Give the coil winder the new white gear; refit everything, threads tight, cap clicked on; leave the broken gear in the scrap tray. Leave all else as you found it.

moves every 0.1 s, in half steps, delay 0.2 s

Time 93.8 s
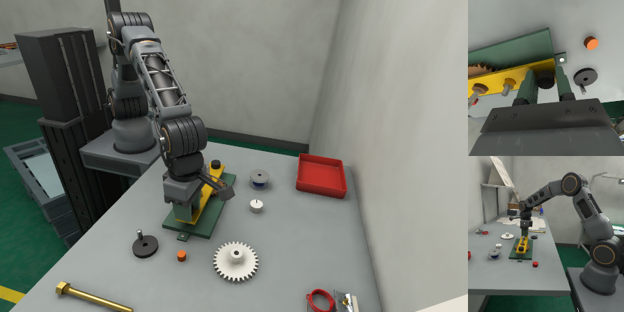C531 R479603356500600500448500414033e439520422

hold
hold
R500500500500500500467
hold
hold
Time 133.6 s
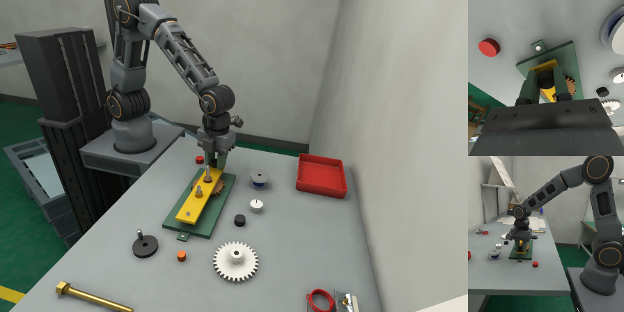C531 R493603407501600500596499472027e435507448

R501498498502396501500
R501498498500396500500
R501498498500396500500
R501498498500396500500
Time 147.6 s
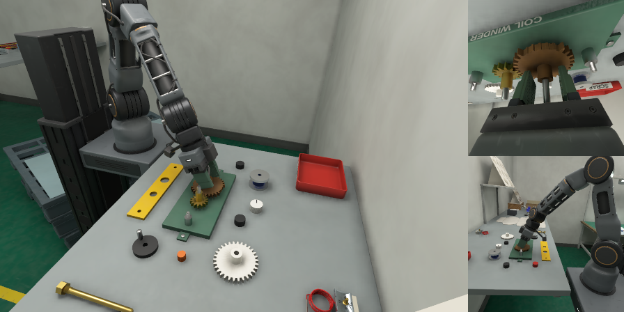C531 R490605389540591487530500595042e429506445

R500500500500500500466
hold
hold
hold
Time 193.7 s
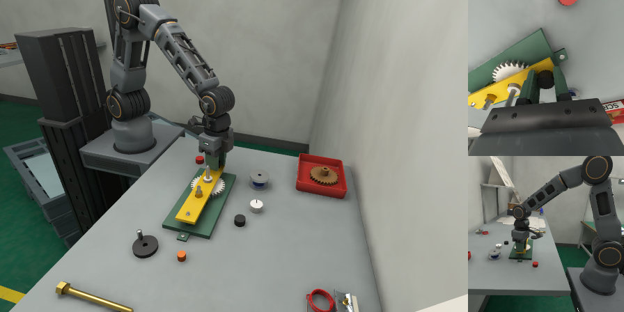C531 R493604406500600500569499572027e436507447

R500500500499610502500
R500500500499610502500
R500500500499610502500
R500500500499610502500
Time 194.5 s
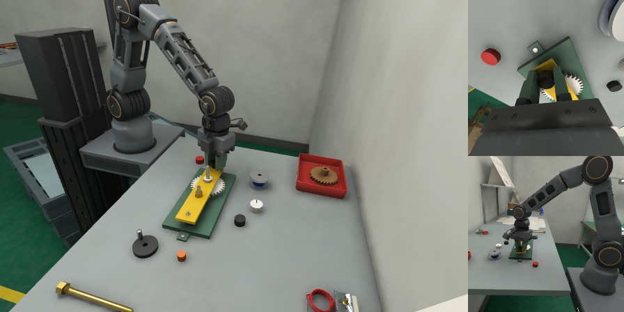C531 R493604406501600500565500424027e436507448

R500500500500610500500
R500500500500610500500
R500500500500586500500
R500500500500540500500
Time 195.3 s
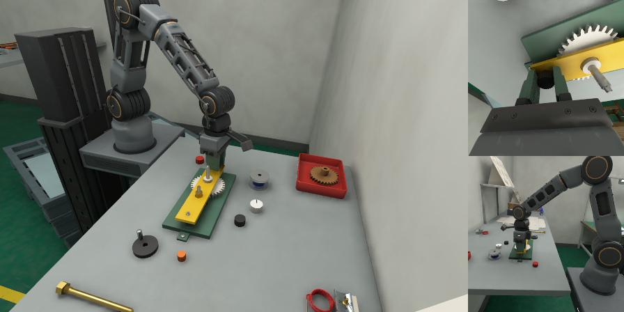C531 R493604406500600500461500408027e436507447

hold
hold
R500500500500492500500
R500500500500454500500
R500500500500412500500
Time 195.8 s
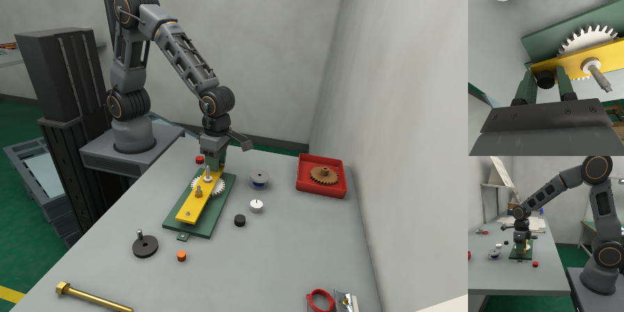C531 R493604406500600500461500408037e436507447

R500500500500394500500
R500500500500392500500
R500500500500390500500
R500500500502390501500
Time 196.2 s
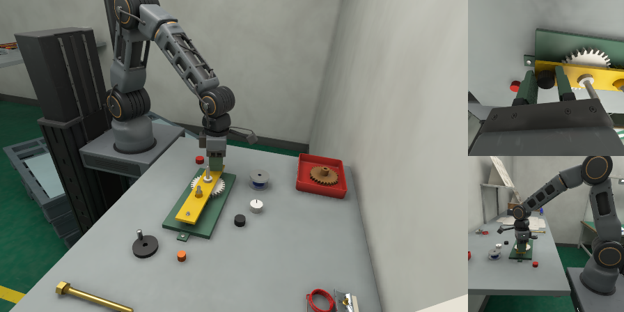C531 R493604406500600500525500403034e436507447

R500500500502390501500
R500500500500392500500
R500500500501392498500
R500498500502392501500
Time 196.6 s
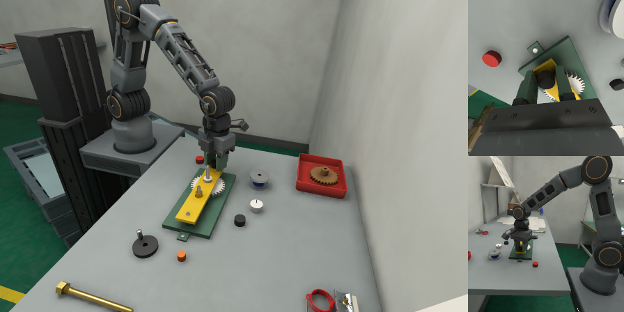C531 R493604406500600500589500454034e436507448

R501500498500390500500
R500500500500390500500
R500500500502390501500
R500500500502390501500
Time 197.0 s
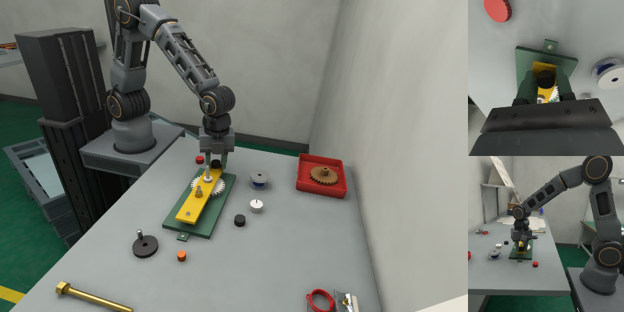C531 R493604406500600500594500534034e436507448

R500500500500392500500
R500500500500390500500
R500500500502390501500
R500500500502390501500
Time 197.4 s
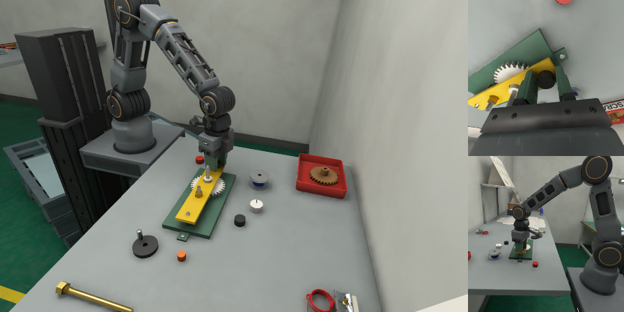C531 R493604406500600500538500592034e436507448

R500500500501392498500
R500500500501392498500
R500500500500392500500
R500500500500390500500
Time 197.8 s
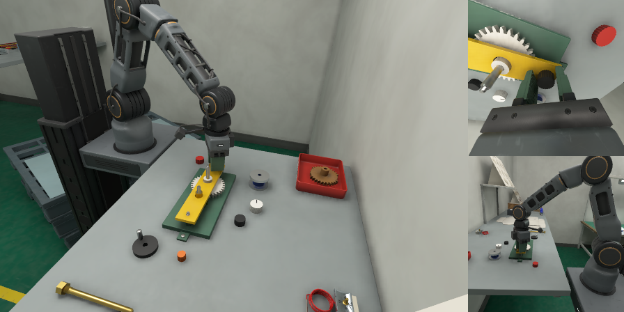C531 R493604406500600500457500590034e436507447

R500500500500390500500
R500500500500392500500
R500500500502392501500
R500498500502390501500
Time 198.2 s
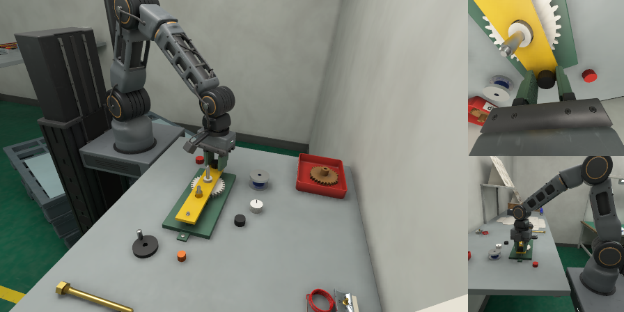C531 R493604406500600500404500529034e436507447

R500500500500390500500
R500500500500400500500
R500500500500438500500
R500500500500478500500
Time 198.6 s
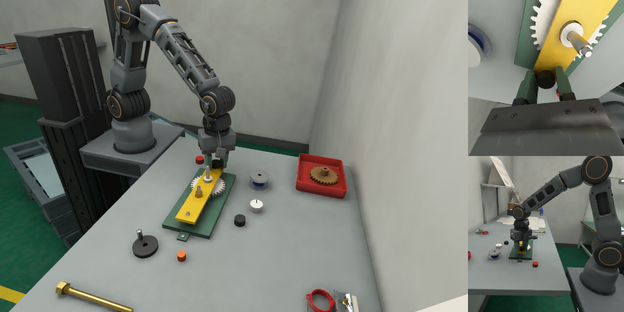C531 R493604406500600500414500449034e436507447

hold
R500500500500500500466
hold
hold
hold
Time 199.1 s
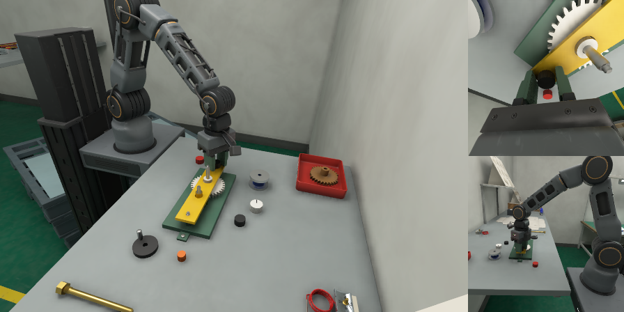C531 R493604406500600500425500434034e436507447

hold
hold
R500500500500508500500
R500500500500546500500
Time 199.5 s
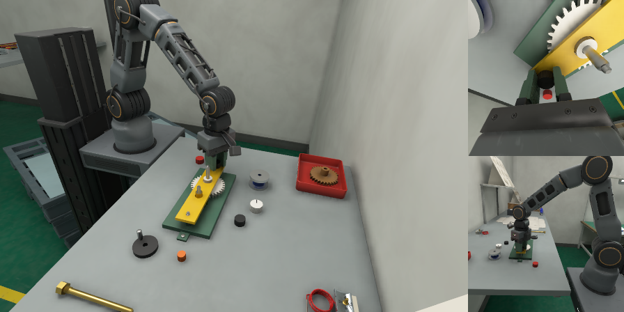C531 R493604406500600500425500434027e436507447

R500500500500588500500
R500500500500606500500
R500500500498608499500
R500500500498610499500
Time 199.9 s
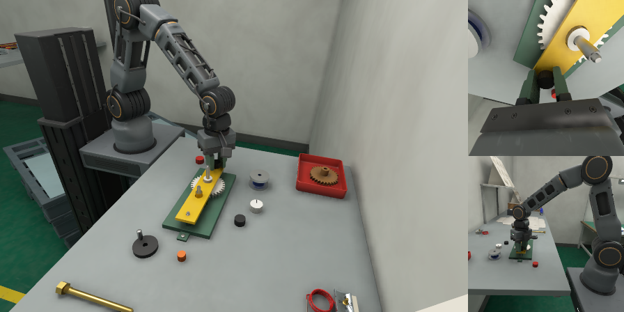C531 R493604406500600500407500464026e436507447

R500500500498610499500
R500500500498610499500
R500500500498610499500
R500500500497610501500
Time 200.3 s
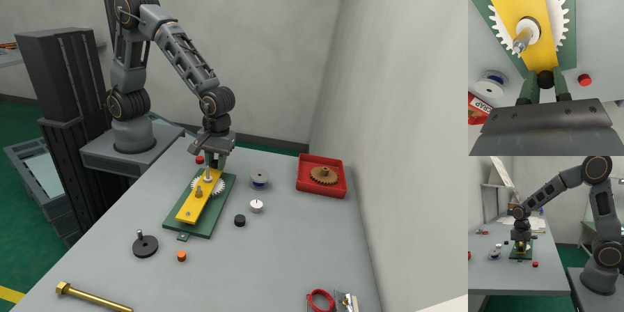C531 R493604406500600501415500553026e436507447

R500500500497610501500
R500500500497610501500
R500500500497610501500
R500500500497610501500
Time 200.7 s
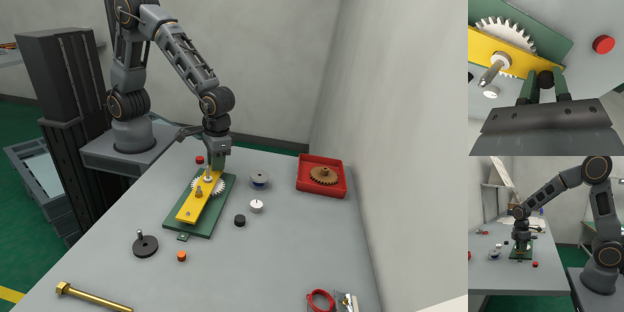C531 R493604406500600501483499599026e436507447

R500500500497610501500
R500500500499610502500
R500500500499610502500
R500500500498608503500
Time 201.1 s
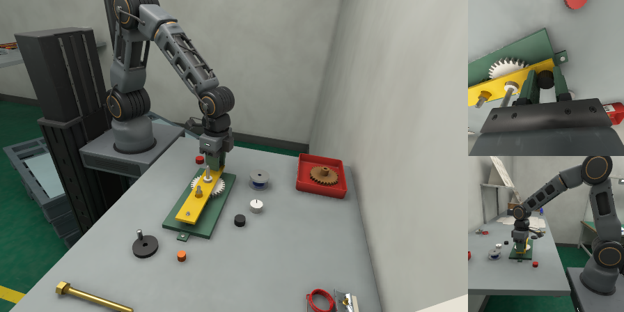C531 R493604406501600501561499579026e436507447

R500500500498608503500
R500500500499610502500
R500500500499610502500
R500500500499610502500
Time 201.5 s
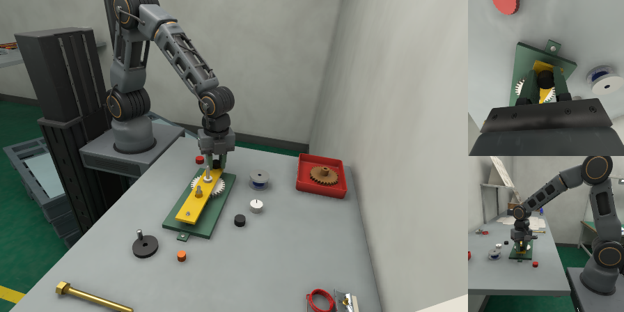C531 R493604406501600500600499508026e436507447

R500500500499610502500
R500500500499608502500
R500500500499610502500
R500500500499610502500
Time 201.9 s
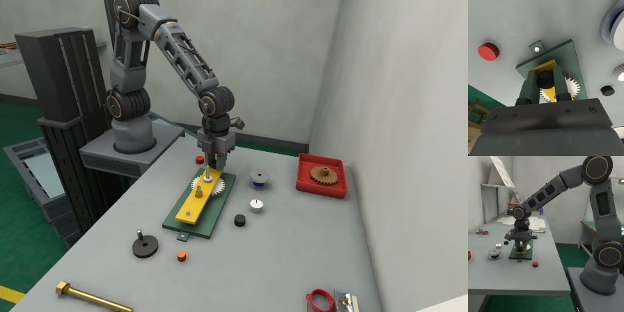C531 R493604406501600500573499432026e436507447

R500500500499610502500
R500500500500610500500
R500500500500602500500
R500500500500564500500
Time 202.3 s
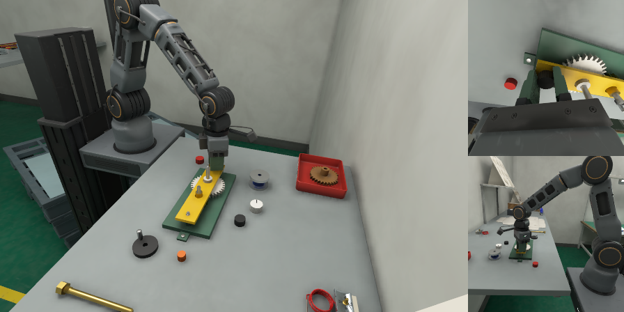C531 R493604406500600500498500400026e436507447

hold
R500500500500504500500
hold
hold
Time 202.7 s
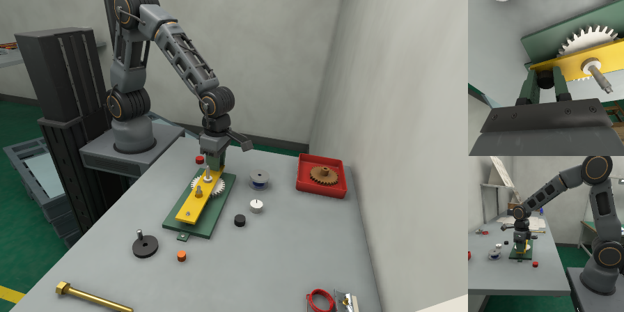C531 R493604406500600500461500408026e436507447

R500500500500500500510
R500500500500500500507
hold
hold
R500500500500492500500
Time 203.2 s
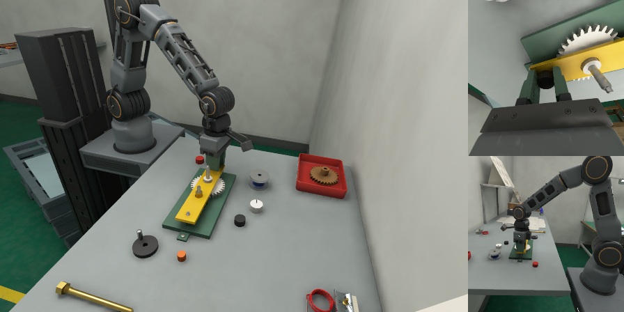C531 R493604406500600500460500408033e436507447

R500500500500452500500
R500500500502412501500
R500500500502396501500
R500500500500390500500
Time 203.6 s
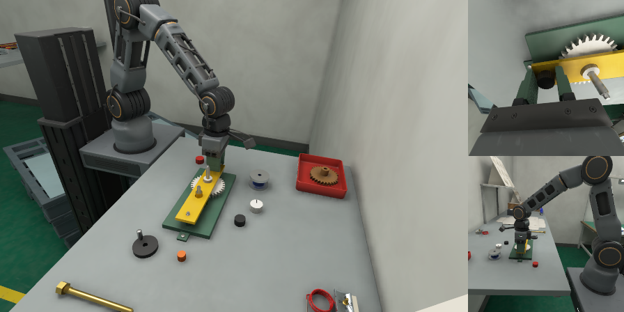C531 R493604406500600500494500400033e436507447

R500498500500390500500
R500498500500390500500
R500500500500392500500
R500500500502392501500
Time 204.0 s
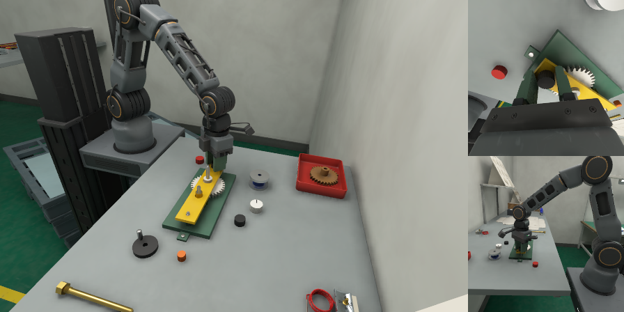C531 R493604406500600500570500428033e436507447

R500500500502390501500
R500500500501390498500
R500500500501390498500
R500500500502390501500
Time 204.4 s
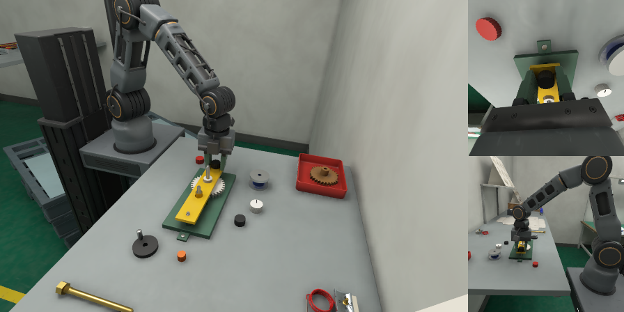C531 R493604406500600500600500503033e436507447

R501500498502392501500
R500500500500392500500
R500500500500390500500
R500500500500390500500
